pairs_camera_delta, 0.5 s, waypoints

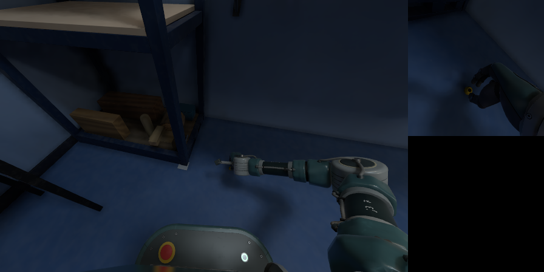R 161 171 786, 1 65 76, 15 -75 64, 23, tips 15 28 124, 24 66 125, 6 66 125, -10 40 65, -21 39 59. Base. Camera 756, 0 -65 -76

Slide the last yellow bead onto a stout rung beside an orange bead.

position x=+0 y=+20 z=+26 rotation rx=+0.0 ry=-0.1 rz=+0.0 grip=+5 thumb thumb_x=-1 thumb_y=-3 thumb_z=+1 index index_x=+0 index_y=+2 index_z=+1 middle middle_x=+0 middle_y=+2 middle_z=+1 ring ring_x=+0 ring_y=+0 ring_z=+1 little little_x=+0 little_y=+0 little_z=+1 | base forward=+0 left=+0 turn_left=+0.0
